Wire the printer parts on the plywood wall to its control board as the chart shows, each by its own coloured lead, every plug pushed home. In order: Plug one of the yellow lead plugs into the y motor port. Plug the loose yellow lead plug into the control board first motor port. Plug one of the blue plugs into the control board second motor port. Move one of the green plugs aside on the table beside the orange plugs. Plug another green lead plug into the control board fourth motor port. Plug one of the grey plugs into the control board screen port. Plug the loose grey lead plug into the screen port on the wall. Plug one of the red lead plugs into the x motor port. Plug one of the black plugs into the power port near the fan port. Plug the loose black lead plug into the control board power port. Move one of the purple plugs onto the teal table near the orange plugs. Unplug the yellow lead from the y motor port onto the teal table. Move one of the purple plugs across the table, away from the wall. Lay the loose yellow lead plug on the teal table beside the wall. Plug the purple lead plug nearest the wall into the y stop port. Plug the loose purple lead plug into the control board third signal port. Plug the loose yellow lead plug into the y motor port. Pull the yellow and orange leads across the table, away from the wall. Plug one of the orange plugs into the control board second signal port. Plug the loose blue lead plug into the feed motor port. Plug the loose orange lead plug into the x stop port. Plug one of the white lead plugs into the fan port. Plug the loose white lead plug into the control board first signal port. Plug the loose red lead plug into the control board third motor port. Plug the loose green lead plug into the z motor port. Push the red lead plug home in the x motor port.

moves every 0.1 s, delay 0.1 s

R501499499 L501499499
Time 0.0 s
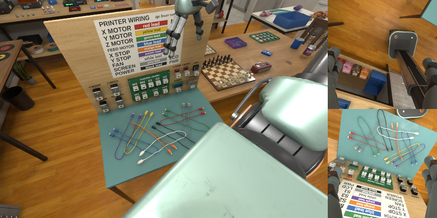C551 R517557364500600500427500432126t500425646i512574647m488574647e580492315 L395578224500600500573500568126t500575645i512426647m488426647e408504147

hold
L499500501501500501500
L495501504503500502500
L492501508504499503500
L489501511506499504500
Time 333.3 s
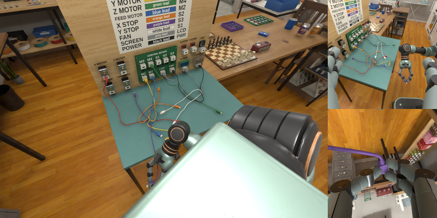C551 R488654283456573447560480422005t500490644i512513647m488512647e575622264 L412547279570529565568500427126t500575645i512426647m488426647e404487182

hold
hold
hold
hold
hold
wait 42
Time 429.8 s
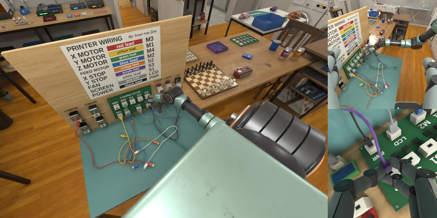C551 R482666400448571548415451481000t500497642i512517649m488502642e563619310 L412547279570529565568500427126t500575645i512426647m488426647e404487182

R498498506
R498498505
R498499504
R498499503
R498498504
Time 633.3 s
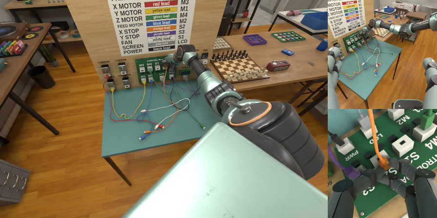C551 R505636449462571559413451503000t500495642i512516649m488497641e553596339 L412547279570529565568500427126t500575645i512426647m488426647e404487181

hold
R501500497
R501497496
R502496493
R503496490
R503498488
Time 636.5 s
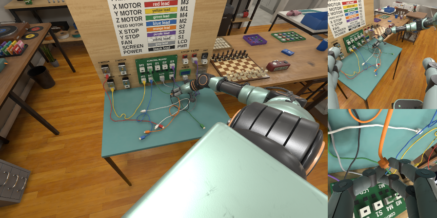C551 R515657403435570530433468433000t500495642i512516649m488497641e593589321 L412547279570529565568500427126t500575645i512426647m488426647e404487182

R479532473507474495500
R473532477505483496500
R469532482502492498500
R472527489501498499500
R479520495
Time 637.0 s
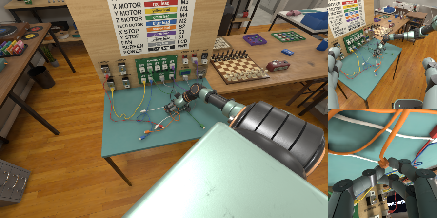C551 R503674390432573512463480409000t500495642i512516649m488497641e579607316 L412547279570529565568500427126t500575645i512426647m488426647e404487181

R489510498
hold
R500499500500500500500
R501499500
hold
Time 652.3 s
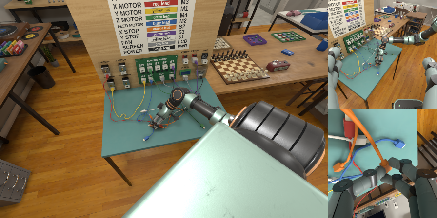C551 R487664360442579482482466408000t500497641i512517648m488502642e574614310 L412547279570529565568500427126t500575645i512426647m488426647e404487181

R529462526491507486500
R530464530493511486500
R528468533496515487500
R526472537498518488500
R523476541500521491500
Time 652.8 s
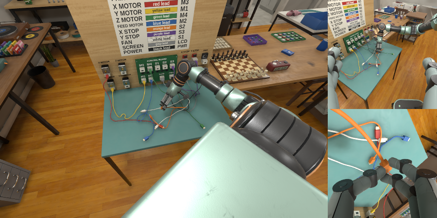C551 R502646376458589480456461419000t500497641i512517648m488502642e578600326 L412547279570529565568500427126t500575645i512426647m488426647e404487181

R520479545502525493500
R516484548503528496500
R512488549504529499500
R508492551505531502500
R504496552507532504500
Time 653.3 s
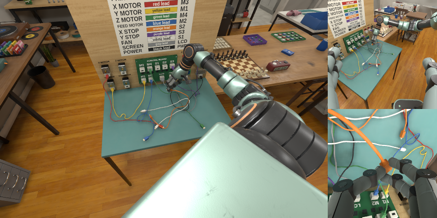C551 R511638402461592503421468448000t500497641i512517648m488502642e576593332 L412547279570529565568500427126t500575645i512426647m488426647e404487181

R500500551508532507500
R496502551508532510500
R493505551509532513500
R491507548510530513500
R492508539510524512500
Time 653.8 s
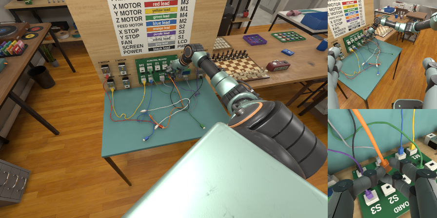C551 R510639430458583537410457494000t500497641i512517648m488502642e568595335 L412547279570529565568500427126t500575645i512426647m488426647e404487181

R493506527508517509500
R496503514505510505500
hold
hold
R499499498501500500500
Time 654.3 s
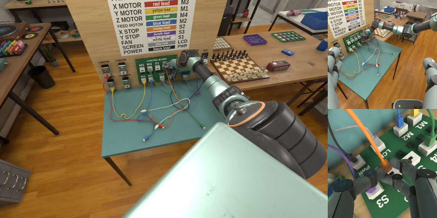C551 R508641441459574553415447509000t500497641i512517648m488502642e561599335 L412547279570529565568500427126t500575645i512426647m488426647e404487181

hold
R500499499
R500498501501499501500
R500497503501498502500
R499497504
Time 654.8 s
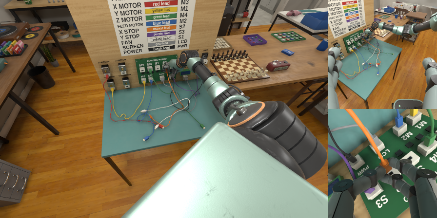C551 R507641441458573554416446507000t500497641i512517648m488502642e561599335 L412547279570529565568500427126t500575645i512426647m488426647e404487181

R499498505500499501500
R498499504500499501500
R499498504
R500498504
R500498504
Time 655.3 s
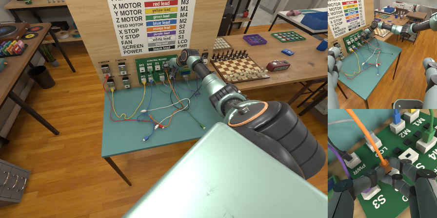C551 R507641444456572553417445506000t500497641i512517648m488502642e558598337 L412547279570529565568500427126t500575645i512426647m488426647e404487181

R499499503
R500499498
hold
R501499499
hold
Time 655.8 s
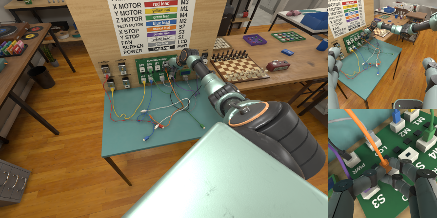C551 R507641445456572553417445506000t500497641i512517648m488502642e557597338 L412547279570529565568500427126t500575645i512426647m488426647e404487181

hold
hold
hold
R501499498
hold
hold
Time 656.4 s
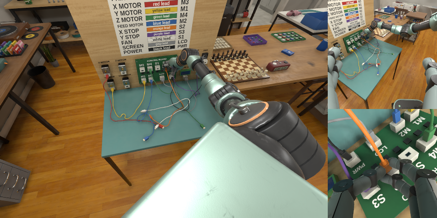C551 R507641445456572553417445506000t500497641i512517648m488502642e557597338 L412547279570529565568500427126t500575645i512426647m488426647e404487181

R501499499
R501499500
R500499501
R500499502
R499499503
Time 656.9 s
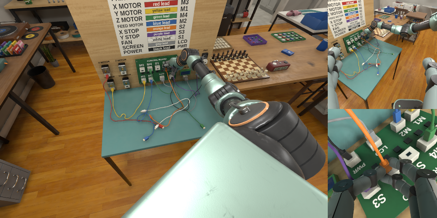C551 R507641445456573553417445506000t500497641i512517648m488502642e557597338 L412547279570529565568500427126t500575645i512426647m488426647e404487181

hold
R501499499
R501499499
hold
hold
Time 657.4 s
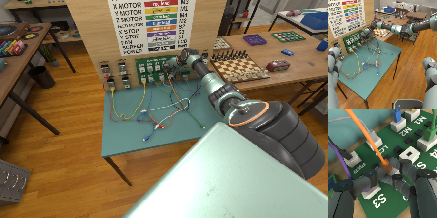C551 R507641445456573553417445506000t500497641i512517648m488502642e556597338 L412547279570529565568500427126t500575645i512426647m488426647e404487181

hold
hold
hold
R499498499
hold
hold
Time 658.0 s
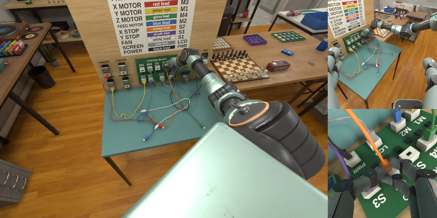C551 R507641445456573553417445506000t500497641i512517648m488502642e556597338 L412547279570529565568500427126t500575645i512426647m488426647e404487181

hold
R499499500
R499499502
R499498503
R498498503
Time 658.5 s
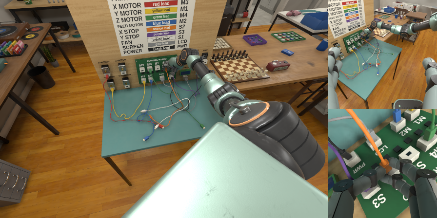C551 R507641446456573553417445506000t500497641i512517648m488502642e556597339 L412547279570529565568500427126t500575645i512426647m488426647e404487182

hold
R500500499
hold
hold
hold
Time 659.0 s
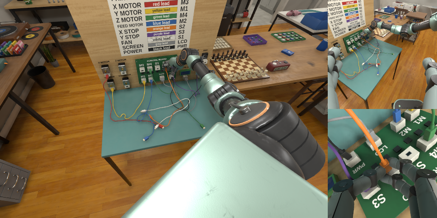C551 R507641445456573553417445506000t500497641i512517648m488502642e556597338 L412547279570529565568500427126t500575645i512426647m488426647e404487182

hold
hold
hold
R499499502
R499499503
R498499505
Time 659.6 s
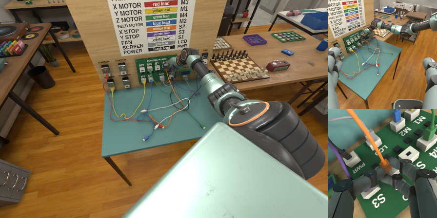C551 R507641446456573553417445506000t500497641i512517648m488502642e556597339 L412547279570529565568500427126t500575645i512426647m488426647e404487182

R497500507
R497500509
R498500510
R498501509
R498500509m500494496
